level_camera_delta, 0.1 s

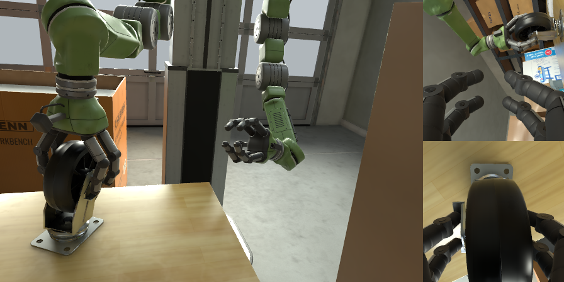R -214 282 493, -5 100 -1, -97 -5 23, 69, tips 18 -45 146, 18 40 147, -18 41 147, -18 -49 147. L 75 256 690, -72 -39 -58, -9 88 -47, 24, tips 19 20 147, 18 -20 146, -18 -20 146, -18 20 146. Camera 1183, 3 37 93, 100 -8 0

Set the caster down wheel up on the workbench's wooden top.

R500501500500500500502t500500500i500502500m500502500r500495500 L500500500500500500501t500500500i500500500m500500500r500500500
